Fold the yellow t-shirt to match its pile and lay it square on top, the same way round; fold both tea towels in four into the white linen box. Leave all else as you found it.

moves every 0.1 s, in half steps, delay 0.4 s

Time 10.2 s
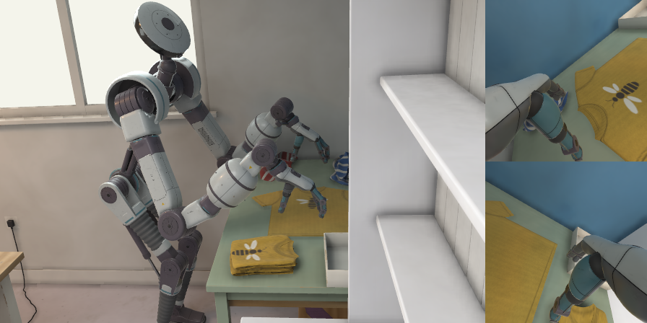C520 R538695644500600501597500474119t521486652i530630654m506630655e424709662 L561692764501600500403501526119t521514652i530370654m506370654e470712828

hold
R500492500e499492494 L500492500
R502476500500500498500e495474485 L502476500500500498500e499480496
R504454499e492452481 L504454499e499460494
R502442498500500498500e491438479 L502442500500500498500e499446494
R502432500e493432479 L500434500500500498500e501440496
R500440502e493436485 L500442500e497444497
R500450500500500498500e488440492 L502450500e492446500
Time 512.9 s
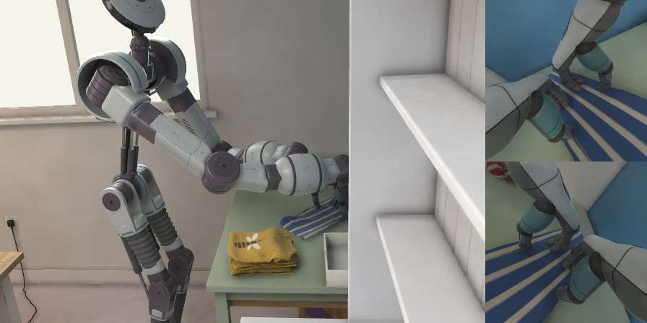C520 R586719686502600501543498590048t521523653i530592655m506592655e471649630 L570719705502600502404502472047t521475653i530408654m506408655e460687775

Ri500495500m500495500 L502506502i500504500
Ri500495500m500495500 Lt500495500i500504500m500505500
Rt501506500i500495500m500495500 L502506502t500495500i500504500m500506500
R502506500i500494500m500495500 Lt500495500i500504500
R502506500t501507500i500494500m500495500 Lt500495500i500504500m500506500
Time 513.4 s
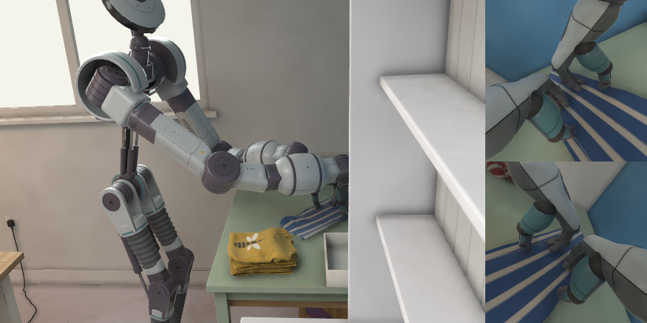C520 R586719686502600501543499590043t521524654i530589655m506588655e472649630 L570719705501600502404502472043t521474653i530412654m506412655e460687775

Rt501507500i500493500m500495500 Lt500495500i500504500m500506499
Rt500508499i499493499m500495500 Lt500494500i500505500m500506499
Rt500508499i499492499m500495500 Lt501494500i500505500m500506499
Rt500507499i499492499m500495500 Lt501494500i500505500m500506500
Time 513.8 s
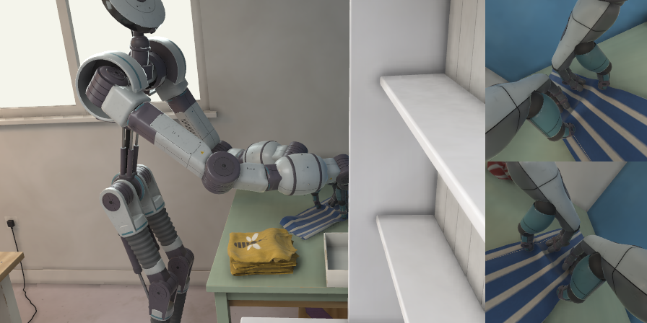C520 R586719686502600501543499590036t521527654i530584655m506582655e472649630 L570719705502600502404502472035t521471653i529416654m506416655e460687775

Rt500506500i500494500m500495500 Lt501494500i500505500m500505500
Rt500505500i500494500m500495500 Lt500494500i500505500m500505500
R502508500t500506500i500493500m500495500 Lt500493500i500506500m500505500
Rt500507500i500492500m500494500 Lt500493500i500506500m500505500
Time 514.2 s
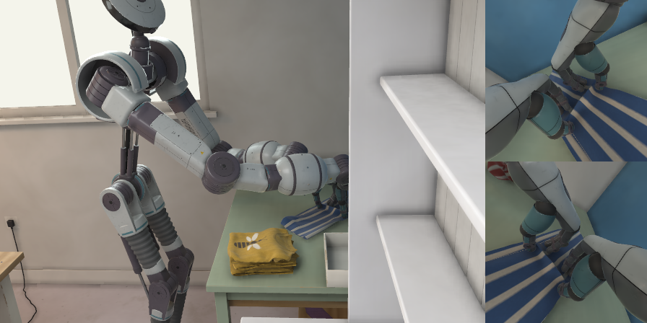C520 R586719686502600501543498590023t521533653i530577655m506576655e471649630 L570719705502600502404502472024t521466654i529422655m506423654e460687775

R502510498t500507500i500492499m500494500 Lt500493499i500507499m500505500
Rt500507500i500491499m500494500 L500510502t500492499i500508499m500506499
Rt500507499i500496498m500494499 Lt500493499i500508499m500505500
Rt500508499i499498499m500495499 Li500502499m500505500
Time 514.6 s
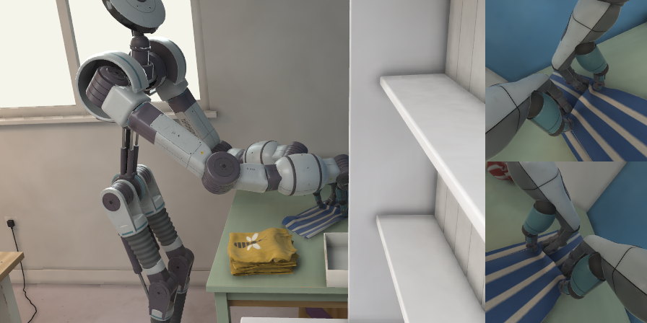C520 R586719686502600502543498590012t521538654i530572656m506570655e471649630 L570719705502600502404502472012t521460654i530426655m506429655e460687775

Rt500509499 Lt500498500m500505500
R502508498 Lt501492498i500508498m500503499
Rt501509497i500493497m500497498 L500508500t502481493i499516495m500506496
Rt502521492i499484494m501492496 Lt503470488i499522491m500509494
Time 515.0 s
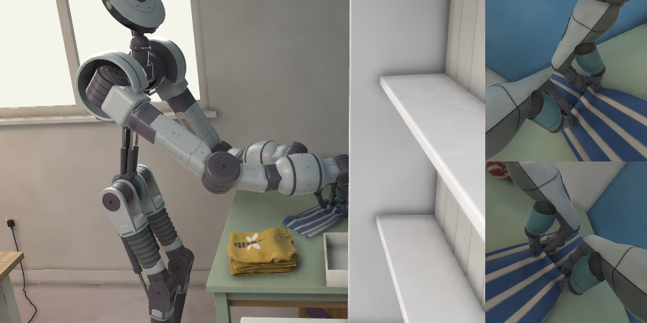C520 R586719686502600502543498590001t521543654i531567656m506563655e471649630 L570719705502600502404503472002t521455654i530431656m506434655e460687776

Rt504532487i499477491m501488494 Lt504467486i498523490m501511494
Rt504534486i499477491m501487494
Ri500477490
Li490515493
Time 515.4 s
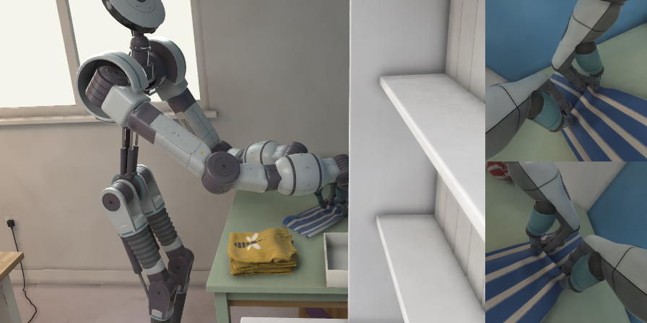C520 R586719686502600501543498590000t521545654i530567655m506563655e471649630 L570719705502600502404503472000t521454654i530433655m506435655e460687775

hold
Li493517492
R501510496i498479490 L499510504i499522490
hold
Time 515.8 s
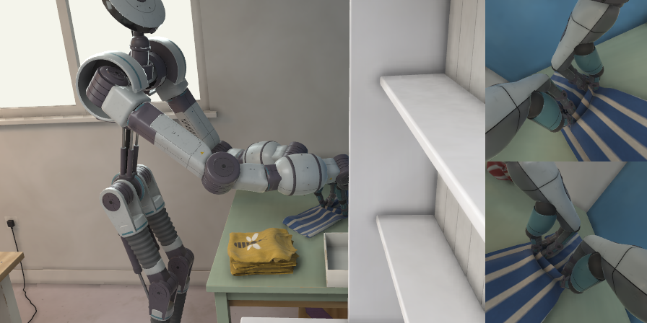C520 R586719686502600501543498590000t521545654i529564655m505561655e471650630 L570719705502600502404503472000t522453653i538438654m507436654e460687775

hold
hold
hold
R503508495
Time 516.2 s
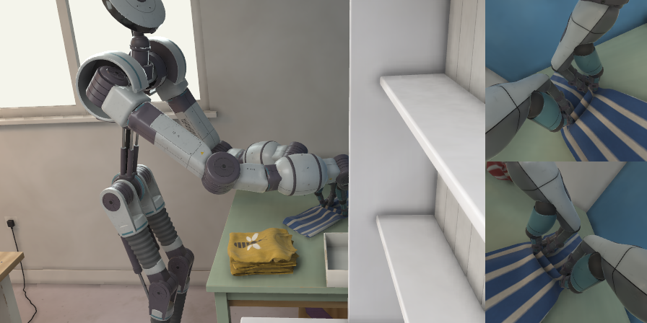C520 R586719686502600502543498590000t522545654i530564655m505560654e471650630 L570719705503600501404503472000t521452653i532434655m507436654e460687775

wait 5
R501492496 L500496502
R501474496 L500478502
R503454495 L502456500
R501442496502500498500 L500442500504500499500
R497440497503502497500 L498440500
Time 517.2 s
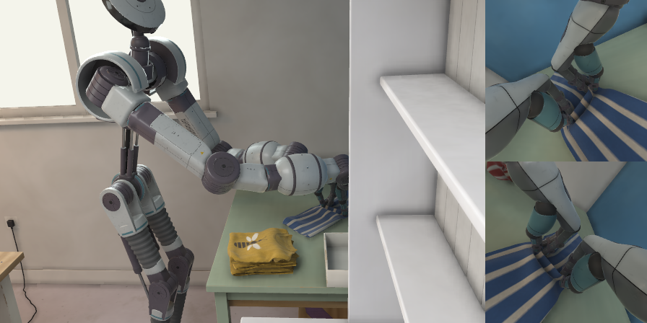C520 R586718686502600502543498590000t521545654i529565655m505560654e471650630 L570718705502600501404503472000t521452653i532434655m507436654e460687775

R497442497503502497500 L496444501506502499500
R499446496503500495500 L498446500505500497500e519490504
R501452496503500495500 L500452500503500497500
R501464496503500497500 L500462502503500497500
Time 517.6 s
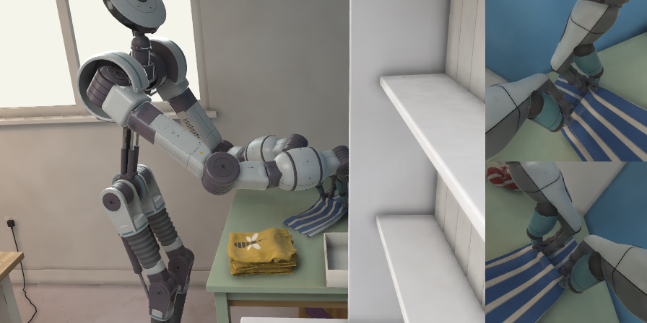C520 R586707686503600503544496590000t521545654i529565655m505560654e470648625 L570707705503600503404504472000t521452653i532434655m507436654e463685774

R502470498 L498472500
R501484496 L498484500
R501494496
R502500498
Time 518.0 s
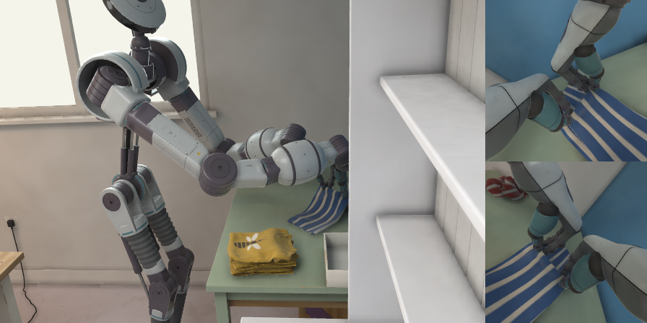C520 R586697686506600505544493590000t521545654i529565655m505560654e469647621 L570697705506600505404507472000t521452653i532434655m507436654e466684774

R502500498
hold
hold
hold
R502480498502500498500 L498482500502500500500
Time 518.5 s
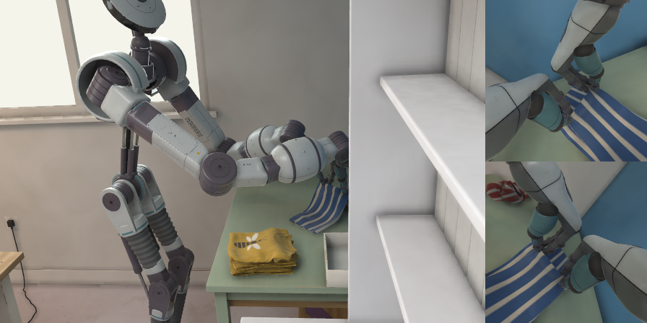C520 R586695686506600505543493590000t521545654i529565655m505560654e470646620 L570695705506600506404508472000t521452653i532434655m507436654e467683774

R499456496503500495500e498488480 L500460500503502497500
R499434494505500493500e498482474 L500438498503502495500
R499428496505502495500 L498432498505502495500
R498426498505502495500 L498428498505502495500
R499422496505502495500 L500424498505502495500
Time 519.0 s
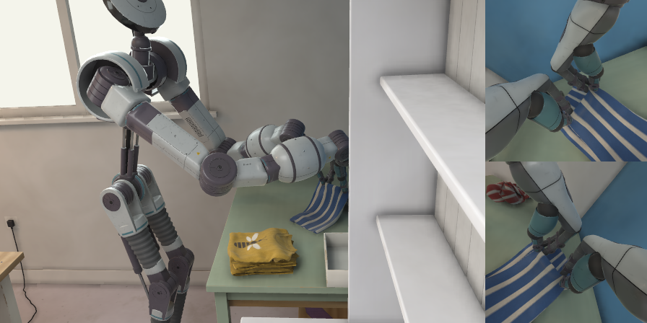C520 R586690686508600506543491590000t521545654i529565655m505560654e469646619 L571690705507599507404509473000t521452653i532434655m507436654e468682774

R501420494506504492500 L500422498505504495500e536478498
R500422490506508492500 L501422494505508493500e537474502
R498424480506512492500 L503426487505512493500
R497424470506514490500 L507428478504516491500
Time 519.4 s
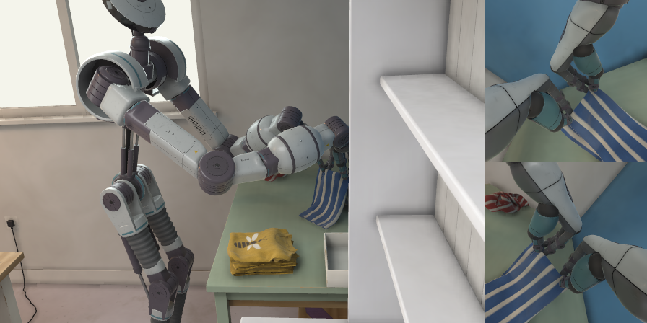C520 R586675686512599509544486589000t521545654i529565655m505560654e469642614 L570675705512599510404514474000t521452653i532434655m507436654e473679772

R499434457506518488500 L511436467506518490500
R500444447504522489500 L513444458506520490500
R502454438504524489500 L517452449504524489500
R503464434504524489500 L518464443502524489500
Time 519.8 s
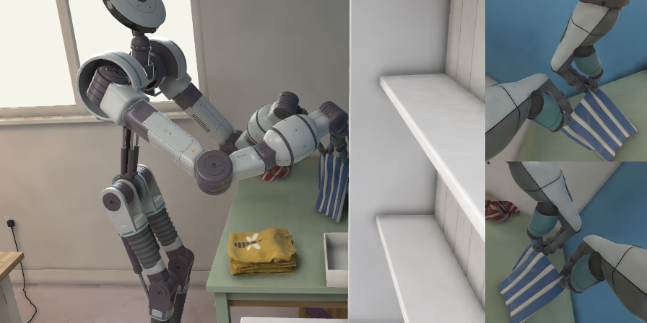C520 R586658683519597512549480585000t521545654i529564655m505560654e467640608 L572659702519598512404521483000t521451653i532434655m507436654e481674772

R503478434502522491500 L517476441500522492500e522484487
R504484438503518493500e474498465 L516484443500520492500
R503492448501514494500 L514492454501516494500
R503496460501510496500 L511498465499510496500
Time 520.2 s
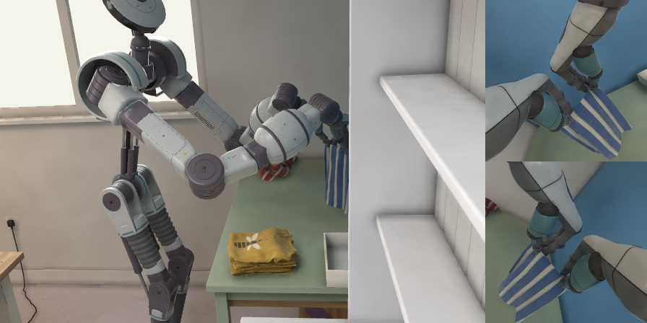C520 R586648670529595511561473575000t521545654i529564655m505560654e460640599 L575648692528595511404528499000t521451653i532434655m507436654e487669768

R501500479 L506500482498506498500
hold
hold
hold
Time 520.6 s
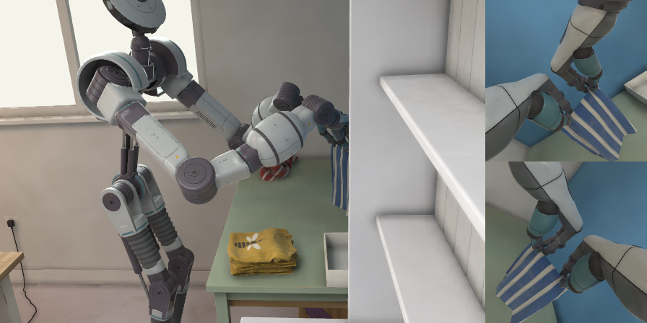C520 R587646659534594508568470567000t521545654i529564655m505560654e455640593 L578646682533594509406532510000t521451653i532434655m507436654e490666765

L500500500
hold
hold
hold
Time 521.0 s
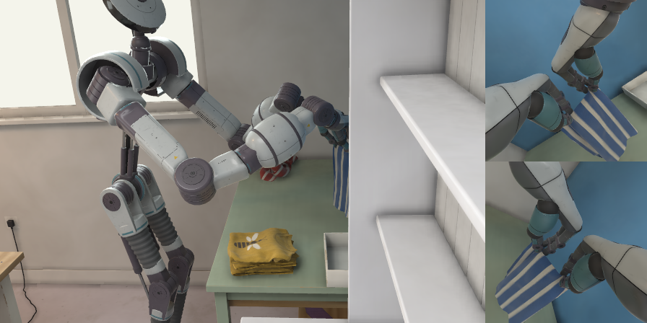C520 R587646658534594509568470567000t521545654i529564655m505560654e455640593 L578646681533594508406532511000t521451653i532434655m507436654e490667765

hold
hold
hold
hold
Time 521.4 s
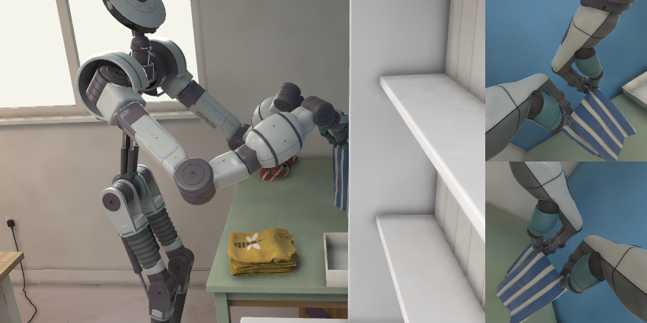C520 R587646658534594509568470567000t521545654i529564655m505560654e455640593 L578646681533594508406532511000t521451653i532434655m507436654e490666765

hold
hold
hold
hold
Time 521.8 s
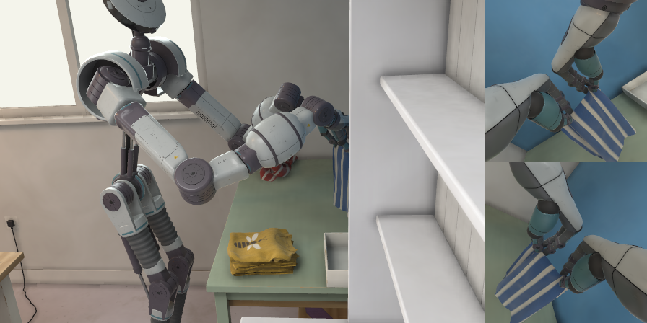C520 R587646658534594508568470567000t521545654i529564655m505560654e455640593 L578646681533594507406532511000t521451653i532434655m507436654e490666765

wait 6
R505498485500504498500 L507498484502504498500e516484509
R511496467499508496500 L515498468501508496500e530470514
R516496451499512494500 L524496453499512496500e529470502
R518498443499514494500 L526496445499514494500e519480485
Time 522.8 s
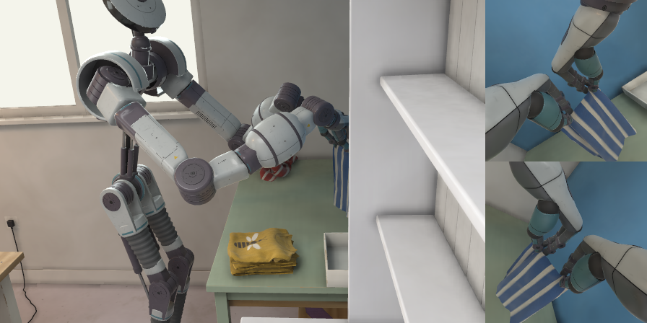C520 R587646658534594509568470567000t521545654i529564655m505560654e455640593 L578646681533594508406532511000t521451653i532434655m507436654e490667765

R517498439499516494500 L527496439499516494500e521478485
R517494439501516494500 L527494437499516494500e534462496
R515496439501516494500 L525494439499516494500e532462495
R515498439499516494500 L526496441499516494500
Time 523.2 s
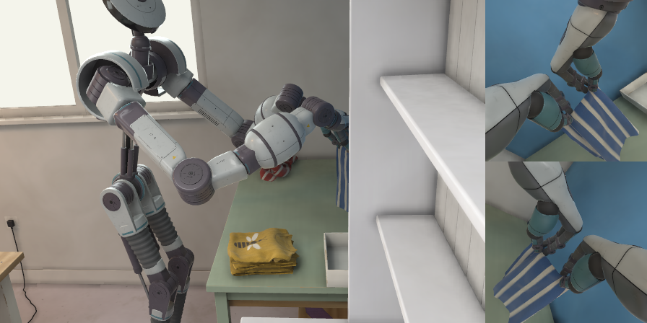C520 R589645651537593506571468563000t521545654i529564655m505560654e453640591 L582645674536593506408535516000t521451653i532434655m507436654e495661765

R515498439499516494500 L523498437499516494500
R515498437499514494500 L522498435496516493500
R512498436499514494500 L522498434496516493500
R510498436499516494500 L520500434498516492500
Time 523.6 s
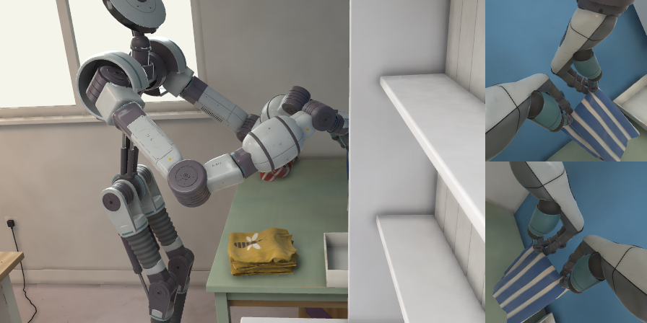C520 R593644637541591501577465554000t521545654i529564655m505560654e450640588 L588644661540591502411538526000t521451653i532434655m507436654e501654762

R508498437499516494500 L520500436499516494500
R506500437499514494500 L516500435499516494500e509480469
R506500435499512494500 L514500433497514495500e509480467
R504502436499512494500 L511500432497512497500
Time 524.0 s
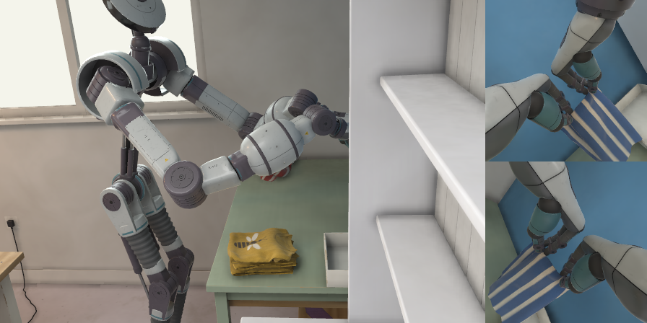C520 R596644624544590496581463546000t521545654i529564655m505560654e447640586 L593644648544590497416542535000t521451653i532434655m507436654e503651755

R502502434499512496500 L511502432497512497500
R502500434499512496500 L511502432499514494500
R504498436499512496500 L512500434499514494500
R504500436499514494500 L512500434499514494500
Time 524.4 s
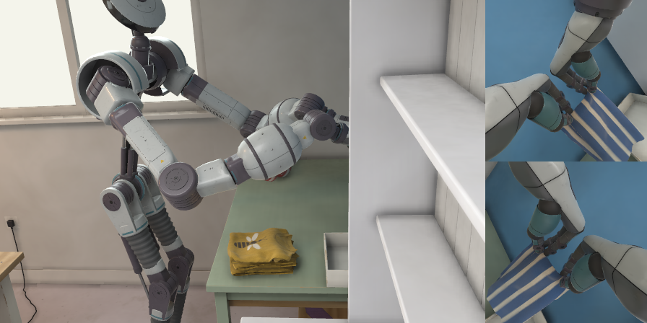C520 R597643610547588491583460538000t521545654i529564655m505560654e444640583 L597644634547588492422545543000t521451653i532434655m507436654e504647747

R504502438499514494500 L514502433497516495500
R509506439499514494500 L516504435497516495500
R515516447498512492500 L520516444498512492500e504480470
R518532461498510490500 L521532456498510490500e501488477
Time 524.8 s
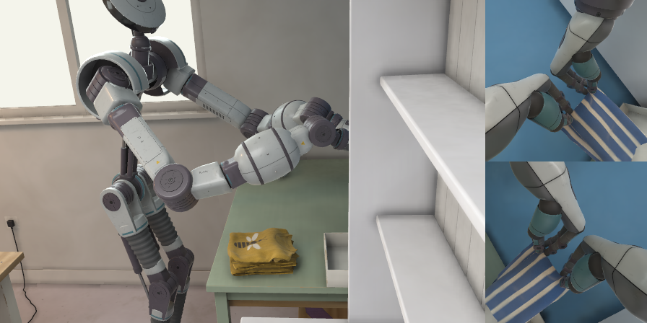C520 R598643596548587487585457531000t521545654i529564655m505560654e442639581 L599644620548587488427547550000t521451653i532434655m507436654e505643738

R523548474497506488500 L526548471497506488500e502492491
R531548485497500486500 L531552483497502486500e503492493
R543542492497498486500 L541544489497500486500e508478490
R552532492499498486500 L551532489497498486500e513464483
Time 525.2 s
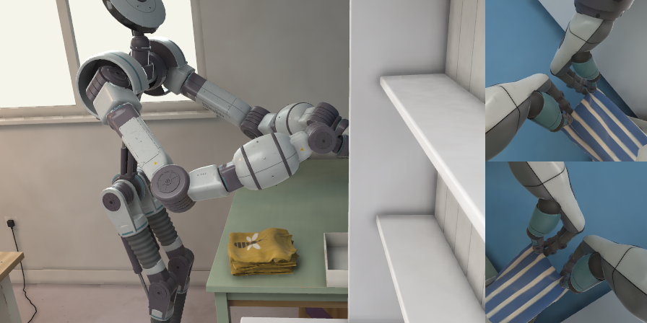C520 R600646583551584482586454523000t521545654i529564655m505560654e441641582 L603646608551584483434551556000t521451653i532434655m507436654e506638731

R556516494499498488500 L555516490497498488500e515454476
R552510492498500490500 L549512491498500490500e513458475
R542504497498500492500 L541506493498500492500e509462477
R532500497499500494500 L532502495499500494500e508466480
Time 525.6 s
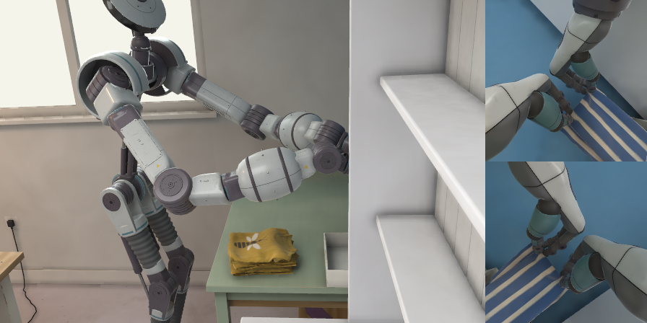C520 R608655580558579481581447523000t521545654i529564655m505560654e444643586 L611655604558579482440557556000t521451653i532434655m507436654e507633729

R518498500 L516500498e504478489
R506498501500500498500 L504498499
hold
hold
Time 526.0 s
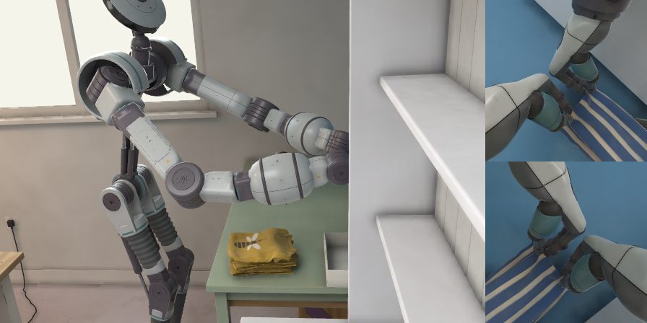C520 R618657579563575480578442524000t521545654i529564655m505560654e452640589 L622657603563575481443562555000t521451653i532434655m507436654e509625723

hold
hold
L502498500
hold
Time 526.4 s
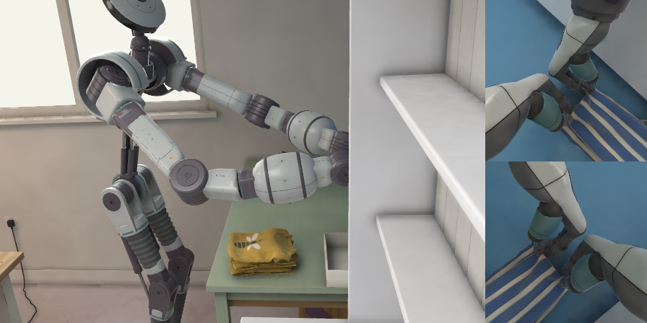C520 R619657579564575480577441524000t521545654i529564655m505560654e452639590 L623657602564575481444562555000t521451653i532434655m507436654e509624723

L500496500
hold
hold
hold
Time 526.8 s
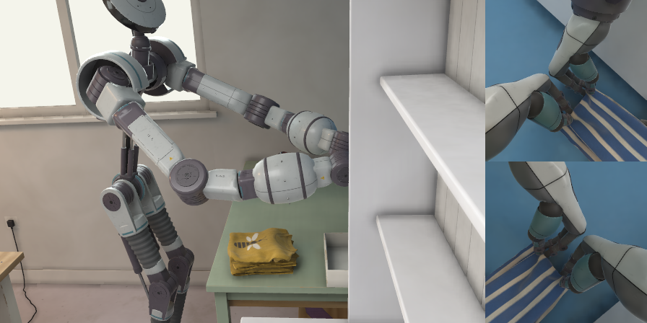C520 R620657579564575480577441524000t521545654i529564655m505560654e452639590 L623657602564575481444562555000t521451653i532434655m507436654e509624723

hold
hold
hold
hold
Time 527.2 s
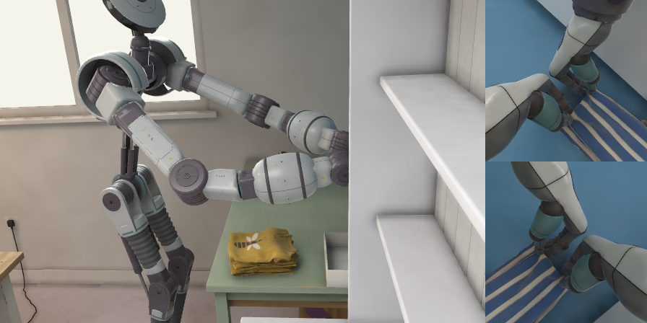C520 R619657579564575480577441524000t521545654i529564655m505560654e452639590 L623657602564575481444562555000t521451653i532434655m507436654e510624723

hold
hold
hold
hold
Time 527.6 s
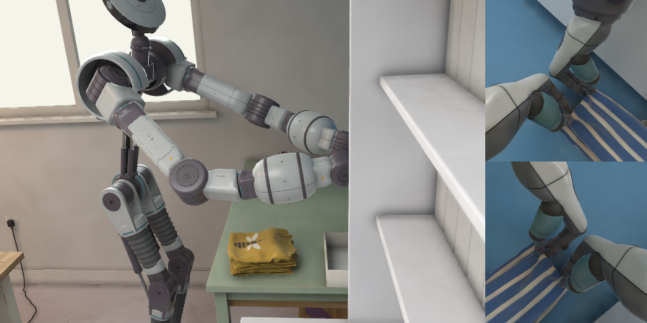C520 R619657579564575480577441524000t521545654i529564655m505560654e452639590 L623657602564575481444562555000t521451653i532434655m507436654e510624723

hold
hold
hold
hold
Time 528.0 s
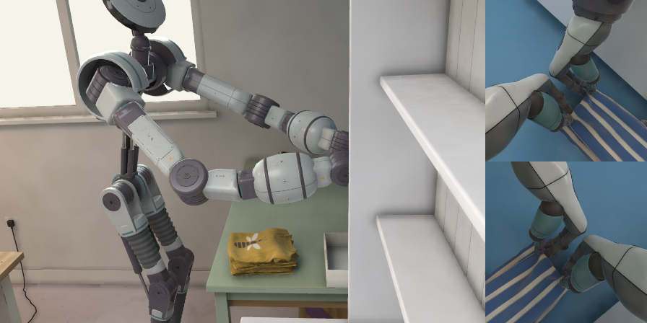C520 R619657579564575480577441524000t521545654i529564655m505560654e452639590 L623657602564575481444562555000t521451653i532434655m507436654e510624723

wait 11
R504512501499498496500 L504512499499500496500
R504524501501498494500 L504524499497500495500e495508495
R494534501502498498500 L492534500498500498500e501506506
R482532502500500502500 L482528504500500502500e508500519
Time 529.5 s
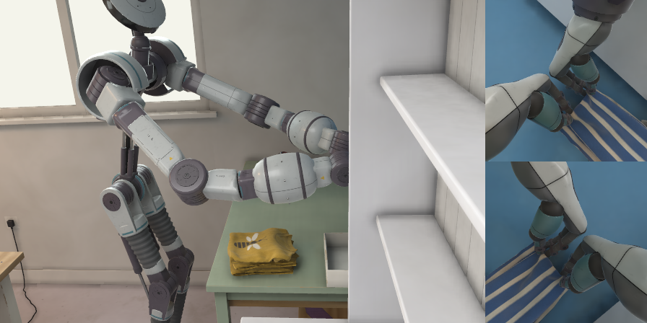C520 R619657579564575480577441524000t521545654i529564655m505560654e452639590 L623657602564575481444562555000t521451653i532434655m507436654e510624723

R470524503501500504500 L470524505501500504500e510498526
R462522506501500504500 L461524507501500506500e509506529
R460524505501502506500 L458526505501502506500e505516530
R462524506501502506500 L462524504501502506500e502518526
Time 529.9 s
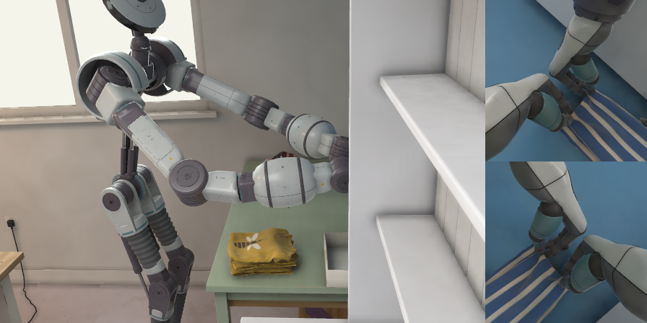C520 R619662579565573481576439525000t521545654i529564655m505560654e451641590 L622662602565573480445564554000t521451653i532434655m507436654e510625724

R464528504499500506500 L466526504501502506500e501518522
R466528504499500506500 L466528506502500508500e501516520
R466528504501502506500 L464530504502500508500
R464526506502502508500 L464526504502502508500
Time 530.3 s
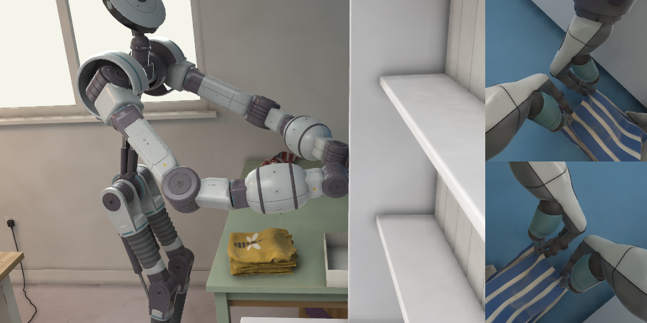C520 R611667580562576481578442524000t521545654i529564655m505560654e444647589 L614667604563575480443561555000t521451653i532434655m507436654e511628730

R464528504502500508500 L464526506500502508500
R464526504501500506500 L464528506500500508500
R464530504502500508500 L464530504502500508500
R466528504500502508500 L466526504501502506500
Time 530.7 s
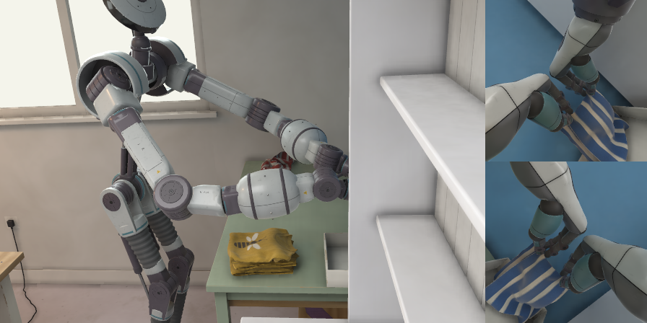C520 R604673581559579481580445523000t521545654i529564655m505560654e437652588 L607673604559579481440558555000t521451653i532434655m507436654e510631734

R468526503500502508500 L468526505501502506500e500508516
R466530506502502508500 L466530506502502508500
R466528506502500508500 L466528506502502510500
R466528506502500508500 L466528504500500510500
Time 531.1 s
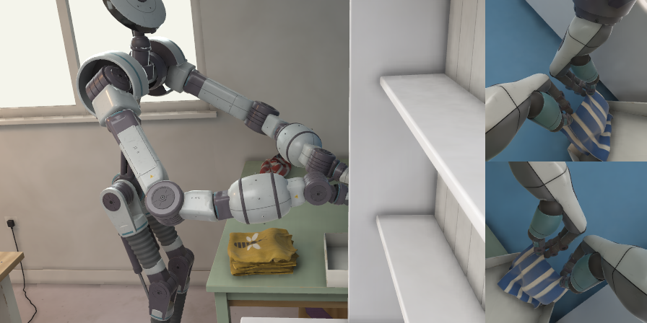C520 R596679582554582481583450522000t521545654i529564655m505560654e431655587 L599679606554582481438555556000t521451653i532434655m507436654e509635738

R466530504500502508500 L466528504502500508500
R466530502500502508500 L466528504502502508500
R464528504502500508500 L466528506502502508500
R466528506502500508500 L466528506502502510500e496508511
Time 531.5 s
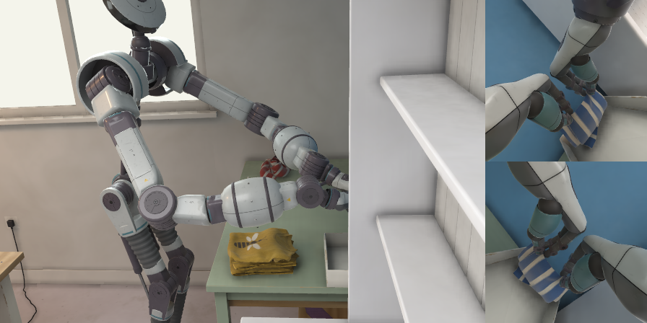C520 R589685583550585481586454522000t521545654i529564655m505560654e426657586 L592685607550585481435551557000t521451653i532434655m507436654e509638741

R466530506502502510500 L466530504500502510500e498508511
R466528506502502510500 L466528504500502510500e496508509
R466530504500502510500 L464532506502500510500e494512510
R468528503500502510500 L466526504502502510500
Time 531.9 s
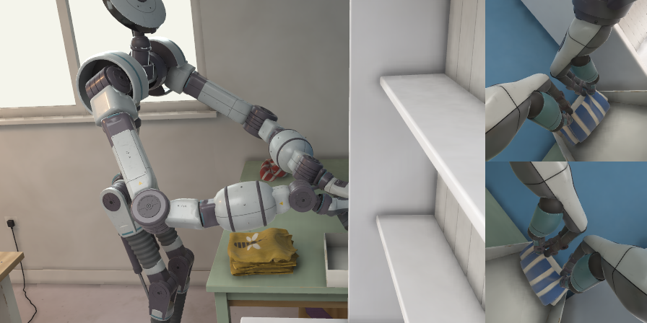C520 R581691584545587481589459521000t521545654i529564655m505560654e420660585 L585691608545588482433546558000t521451653i532434655m507436654e507641743

R466530504502500510500 L466530504502502510500
R466528504502500510500 L468528505502502510500
R468524505502502510500 L468522505500502510500
R472520504500502510500 L470520505500500510500
